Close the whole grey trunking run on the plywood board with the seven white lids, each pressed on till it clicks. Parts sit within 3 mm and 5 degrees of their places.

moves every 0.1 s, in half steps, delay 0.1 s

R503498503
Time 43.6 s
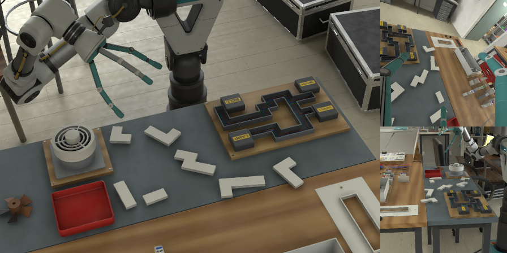C543 R463762563576555466461497408175t500404700i583548700m417548700e369797612

R504506500500502504500t500506500i495497500m505497500
R507520492501506513500t500512500i490494500m510494500
R512540481500514526500t500512500i490494500m510494500
R518560473502520538500t500511500i491495500m509495500
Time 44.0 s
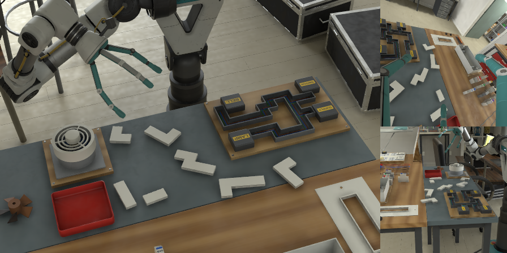C543 R463764562573558465459496409160t500414700i575543700m425543700e368796612

R519570463501524546500t500511500i490495500m510495500e469406492
R518574451500526548500t500511500i491495500m509495500e497422464
R518574445498528547500t500511500i491495500m509495500e527454438
R521578444496530546500t500511500i491494500m509494500e557486417
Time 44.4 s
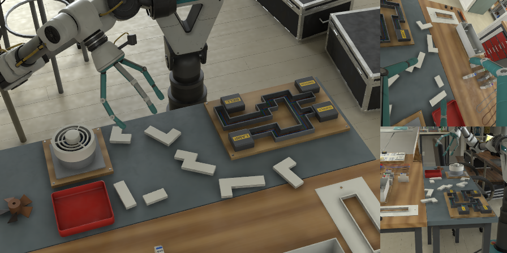C543 R464777554551574457450485415133t500428700i563537700m437537700e364782610

R525580454495530545500t500511500i491494500m509494500e566494417
R524576469494528543500t500511500i490494500m510494500e556484432
R519568486492524536500t500511500i490495500m510495500e538474453
R513554499493518527500t500500499i498499500m502499500e523470470
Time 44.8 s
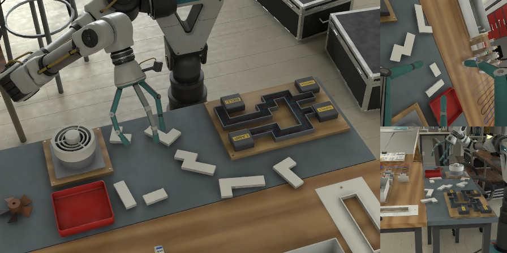C543 R466791546523583449442470424104t500443700i551529700m449529700e375779595

R508540507494512519500t500509499i489494499m511494499e510476485
Rt500502500i499499500m501499500
Rt500504501i496498500m504498500
hold
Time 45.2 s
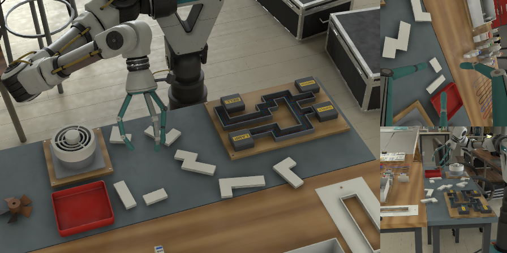C543 R466798546511583446441462429090t500449700i545526700m455526700e379775590

Rt500501500
hold
R501498503
hold
R502510494t500505500i496497500m504497500
R505532478t500511500i491495500m509495500
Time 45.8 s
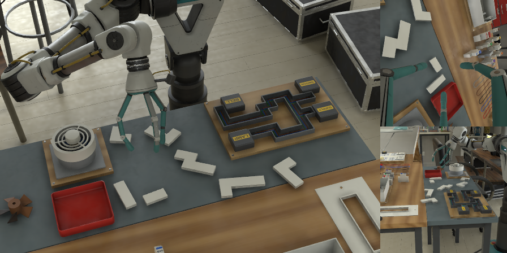C543 R466798546511583446441462429087t500450700i543525700m457525700e379775590

R506556459509500504500t500512500i490494500m510494500
R507574447526500506500t500502500i497498500m503498500
R508580443544500509500t500513498i483490497m517490497e536522474
R508576449558500512500t500504500i496498500m504498500e549504459
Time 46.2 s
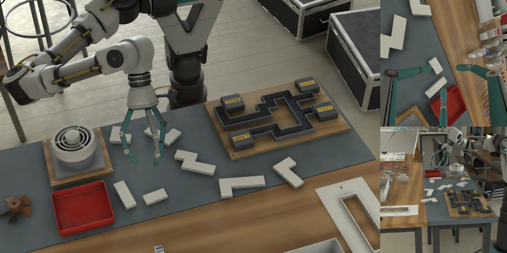C543 R467810539508590457442469425061t500462699i531518699m469518699e382779589

R508568460564498513500t500511498i488493497m512493497e556486453
R506562468561498514500t500497501i505503501m495503501e556472453
R505560478552498510500e545474464
R503556486536500508500e529478477
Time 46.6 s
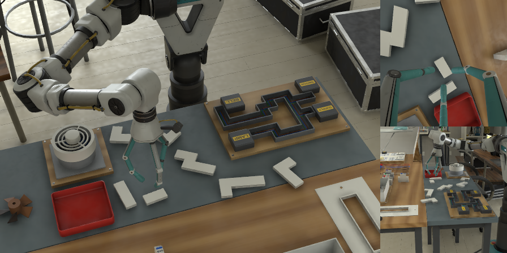C543 R467822534502600491444493418053t500467699i528516699m472516699e391776581

R501544492522500505500e513486488
R501526498
hold
hold
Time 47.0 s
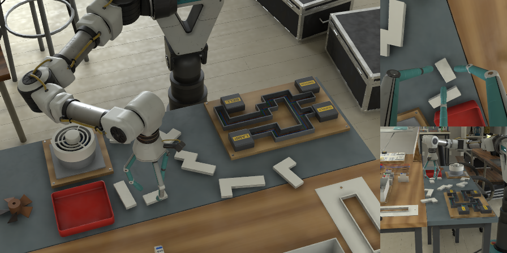C543 R467828534500600500444500417056t500466700i530517699m470517699e393774579

hold
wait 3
R503494503
hold
hold
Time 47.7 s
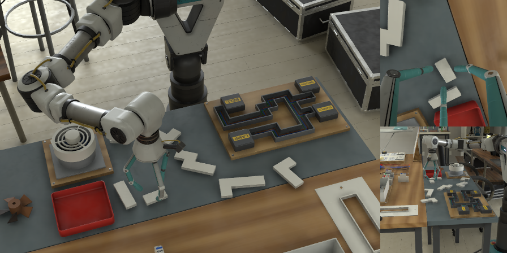C543 R467828534500600500444500417056t500466700i530517699m470517699e393774579

hold
hold
R502514505
R502530505
R502536505
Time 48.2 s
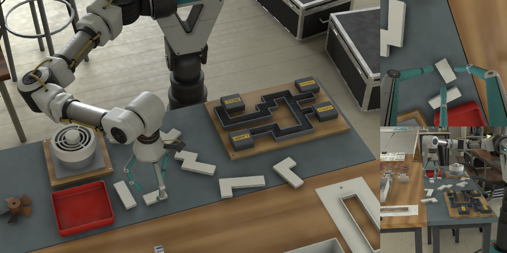C543 R467829534500600500444500417056t500466700i530517699m470517699e393774579

R501528503
hold
R501506503
hold
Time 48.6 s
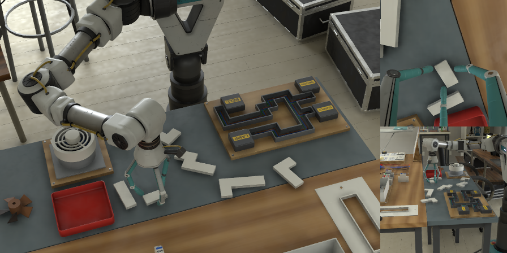C543 R467834534500600500444500417056t500466700i530517699m470517699e392777580

Rt500503500i498499500m502499500
Rt500509500i493496500m507496500
Rt500512500i490494500m510494500
Rt500501500i495497500m505497500
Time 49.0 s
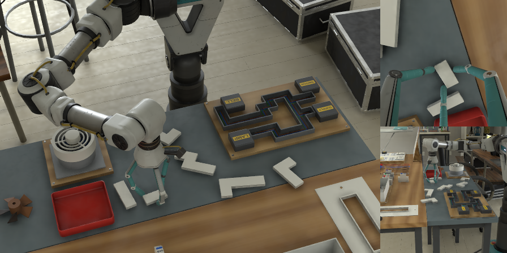C543 R467834534500600500444500417045t500472700i526515699m474515699e392777580

Rt500503499i495497499m504498499
Rt500504498i493496498m504499498
Rt500507498i492496498m506497498
Rt500505499m506497499
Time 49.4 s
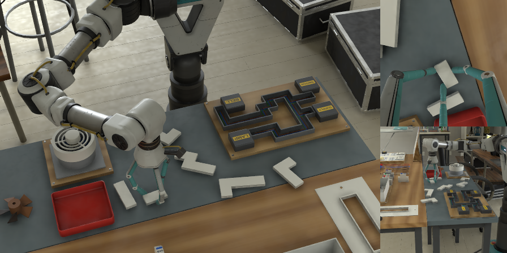C543 R467834534500600500444500417039t500475699i524514700m478512699e392777580

Ri492495498
Ri493494498m505499499
Rm505500499
hold
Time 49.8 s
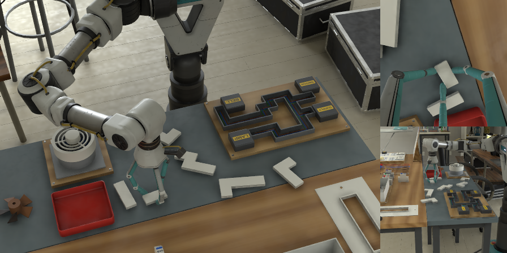C543 R467834534500600500444500417038t500476699i524514700m479511699e392777580

hold
R501486503
R504472506
R516456519500496500500m505501499
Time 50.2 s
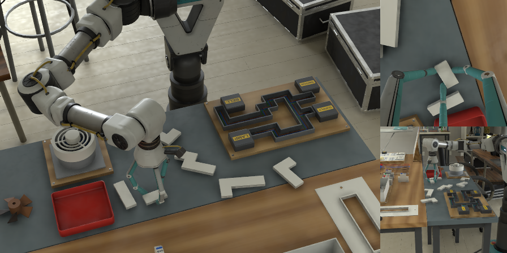C543 R467834534500600500444500417038t500476699i524514700m479511699e392777580

R534448538500490500500
R562448566500478500500e522472483
R584452590500468500500t500504499i492496498m504498499e534464475
R600462610500458500500e544454470
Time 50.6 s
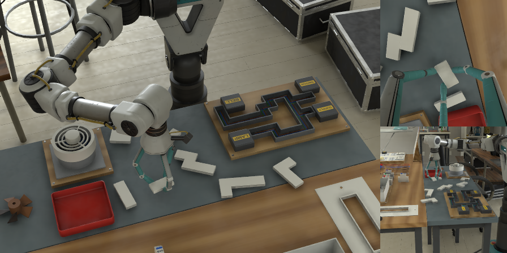C543 R474826541500600500450500413038t500476699i524514700m479512699e395774578

R605470618500452500500e557466467
R609478620500448500500e568462465
R609482620502446501500e580468463
R609486620502446501500e592476464
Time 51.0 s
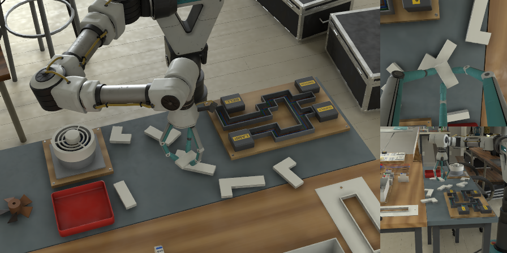C543 R491821559500600499476499403038t500476699i524515700m479511699e404767572

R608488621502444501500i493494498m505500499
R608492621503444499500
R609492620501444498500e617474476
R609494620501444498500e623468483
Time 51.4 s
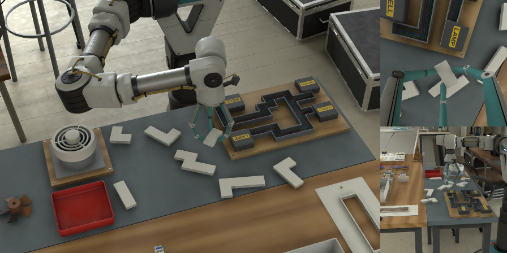C543 R510820579500600500507500400038t500476699i524514700m479511699e422764566

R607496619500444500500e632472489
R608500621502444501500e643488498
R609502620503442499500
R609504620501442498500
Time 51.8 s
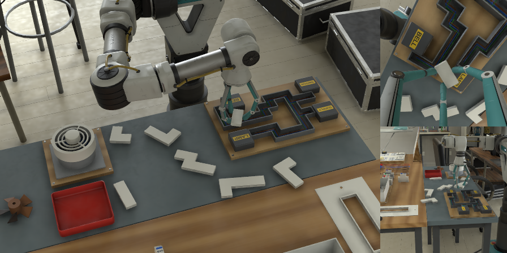C543 R530820600499600500543501410038t500476699i524514700m479511699e452759563

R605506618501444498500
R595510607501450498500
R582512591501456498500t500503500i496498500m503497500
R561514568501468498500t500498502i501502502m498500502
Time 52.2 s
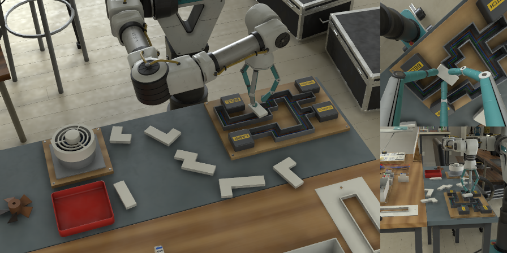C543 R545821616499600500565501424027t500480698i517509698m483511698e470759567

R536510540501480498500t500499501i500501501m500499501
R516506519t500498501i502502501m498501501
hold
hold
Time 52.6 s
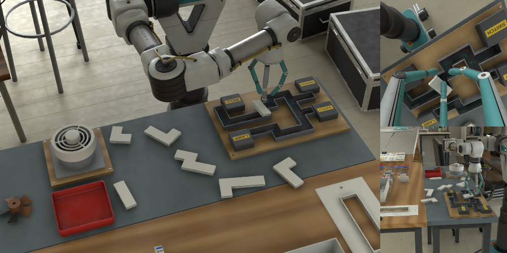C543 R551823623500600501574500433028t500479699i518510699m483510699e480760570

R494488493494494489500t500499500i502501500m498501500
R487478484490488481500t500493500i506503500m493504500
R482476465490474492500t500488500i511506500m489506500
R483482452494464515500
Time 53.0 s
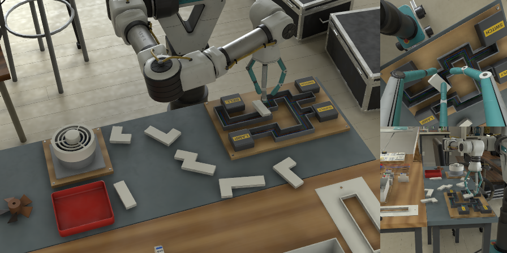C543 R550820620507600497578493438043t500471699i524514699m476514699e475758568

R492492456497468540500e533452515
R502502473500478554500m498501500e567434531
R509508489501488552500e575430539
R509510495502494542500e565446537
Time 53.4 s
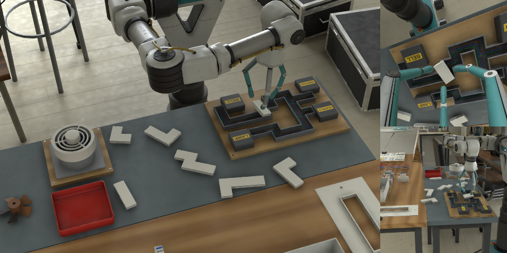C543 R547820614482598496586513450055t500466699i529517699m471517699e484749572

R506508496500498526500e538466524
Re517484511
hold
R499498502500500500500
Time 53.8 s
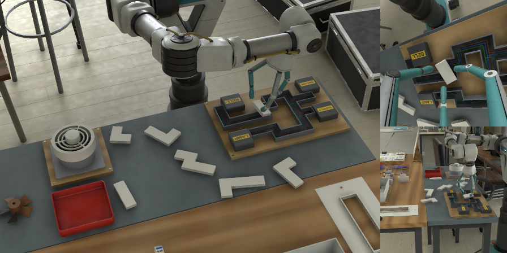C543 R547821613471596497584523451055t500466699i529517699m471517699e489745575

hold
hold
R497508503
R493520501
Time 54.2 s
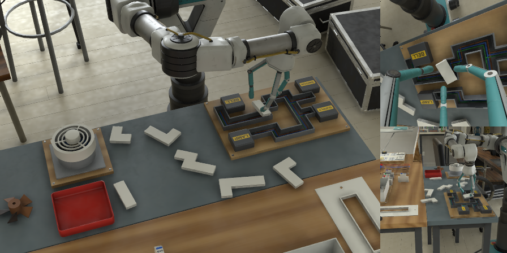C543 R547821613472596497584523451055t500466699i529517699m471517699e489745575

R491530501
R491532501
R493522501
hold
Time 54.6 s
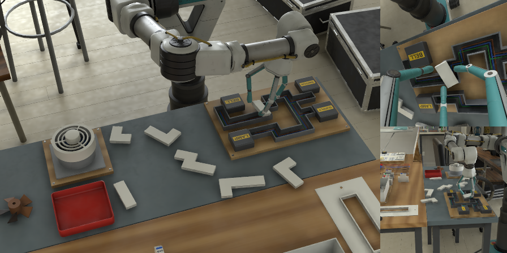C543 R546826613472596497584523451055t500466699i529517699m471517699e488748574

hold
Rt500503500i498499500m502499500
R502500501t500508500i493496500m507496500
Rt500512500i490494500m510494500
Rt500502500i497498500m503499500
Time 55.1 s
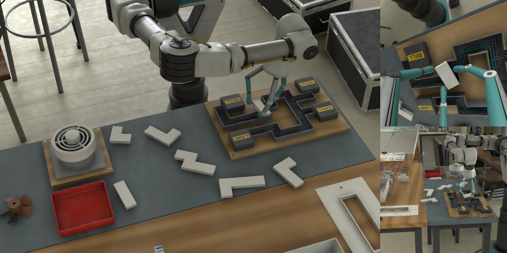C543 R545827613472596497584523451049t500470699i527516699m473515699e488748574

Rt500504498i493496498m506497498
Rm505498498
Rt500506499i491495498m507497499
Rm506498499
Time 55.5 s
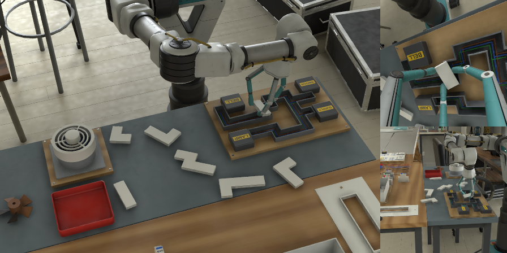C543 R545827613472596497584523451039t500475698i524514699m478512699e488748574

Rm506499499
Ri492495498m504501499
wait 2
Rm505502499
hold
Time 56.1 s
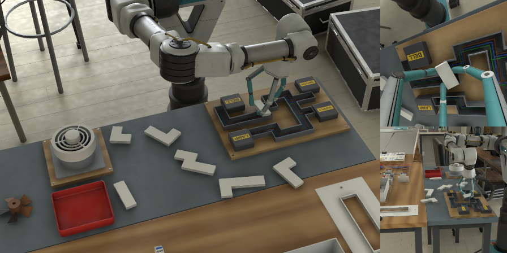C543 R545827613472596497584523451037t500476699i524514700m479511699e488748574

R499500502
hold
Rm504498499
R501500503
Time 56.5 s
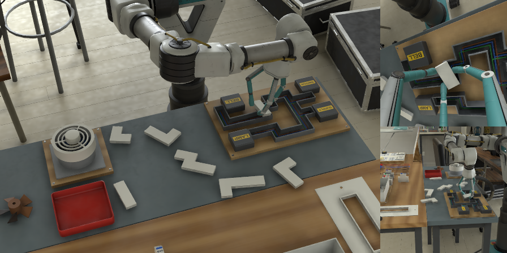C543 R545827613472596497584523451037t500477699i525514700m480512699e487748574

hold
hold
R501488503
R500476504
R506466513499504493500
